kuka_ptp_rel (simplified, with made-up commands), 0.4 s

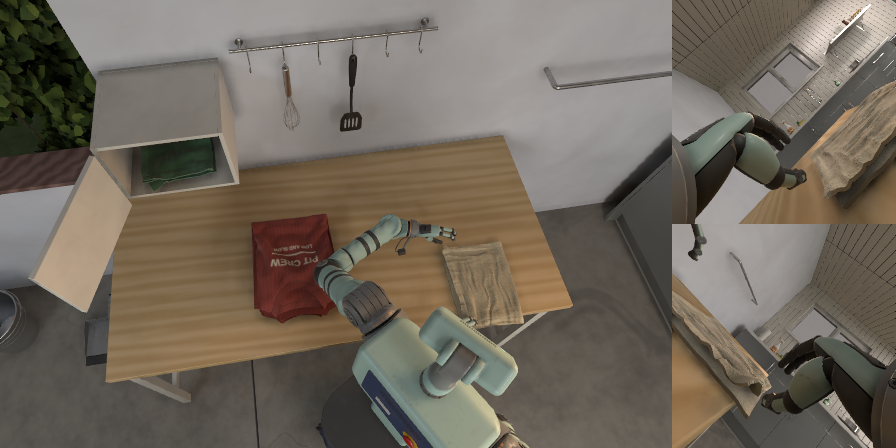R joints 28 0 -86 92 -12 -136 140, 332 62 859, 72 -14 -68, 67 -13 74, 40, tips 12 13 105, 18 66 105, 3 66 105. L joints 4 42 -2 88 140 -48 -76, 487 313 884, 54 -50 -68, -50 46 -73, 39, tips 13 -14 105, 18 -65 106, 3 -66 106. Torso joints 283. Base. Camera -251 11 2335, 29 36 -89, 78 -63 0

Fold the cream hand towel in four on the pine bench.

R: PTP_REL {A1 2.05, A2 2.23, A3 -1.32, A4 6.49, A5 0.58, A6 -3.58, A7 -1.58}
R: GRIP(50.4)
R: SET_thumb({thumb_x 0.4, thumb_y -4.9, thumb_z 0.0})
R: SET_index({index_x 0.1, index_y 5.0, index_z 0.0})
R: SET_middle({middle_x 0.0, middle_y 4.1, middle_z 0.0})
L: PTP_REL {A1 -2.08, A2 1.44, A3 -0.22, A4 8.91, A5 -4.50, A6 12.51, A7 1.72}
L: GRIP(49.4)
L: SET_thumb({thumb_x -0.2, thumb_y 4.8, thumb_z 0.0})
L: SET_index({index_x 0.0, index_y -4.5, index_z 0.0})
L: SET_middle({middle_x -0.1, middle_y -4.2, middle_z 0.0})
